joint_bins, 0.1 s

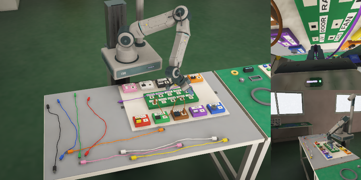R joints -65 61 -50 125 -66 -71 35, 446 289 78, 9 61 -79, -99 15 0, 11. Torso joints 593. Base. Camera 1669 -578 1241, -73 29 -62, 37 93 0

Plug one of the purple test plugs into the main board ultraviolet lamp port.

128 128 128 128 128 128 128 0 128 128 128 128
